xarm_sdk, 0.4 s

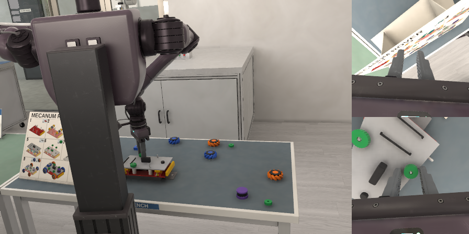R 335 -41 878, -1 0 -100, 88 47 0, 32. L 373 273 1132, 0 0 -100, -84 -54 0, 22. Base. Camera -987 -320 1482, 94 8 -32, 6 -99 -9
right.set_servo_cartesian([335.5, -41.1, 877.9, -179.7, -0.3, 117.8])
right.set_gripper_position(249)
left.set_servo_cartesian([373.3, 273.3, 1132.1, -179.9, -0.1, -57.3])
left.set_gripper_position(170)
base.move(0.0, 0.0, 0.0)

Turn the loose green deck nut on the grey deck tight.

right.set_servo_cartesian([335.6, -40.6, 878.0, -179.7, -0.3, 114.8])
right.set_gripper_position(1)
left.set_servo_cartesian([373.2, 273.6, 1132.1, -179.9, 0.0, -57.3])
